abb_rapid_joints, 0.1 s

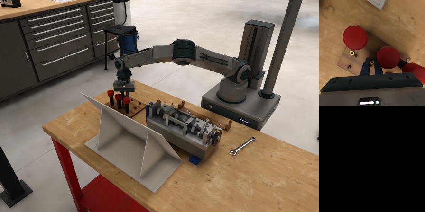R joints 17 61 -57 83 62 71 55, 473 -433 35, 13 10 -99, 61 -79 0, 12. Torso joints 502. Base. Camera 1190 402 783, -63 -52 -58, -64 77 0
MoveAbsJ [17.4,60.9,-57.2,83.1,62.4,71.0,55.3], vmax, fine, tool0;
g_MoveTo 12.0;
Set_torso [501.7];
Set_base [0.0,0.0,0.0];

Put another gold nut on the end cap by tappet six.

MoveAbsJ [17.0,57.7,-58.5,81.8,59.2,74.1,55.7], vmax, fine, tool0;
g_MoveTo 0.5;
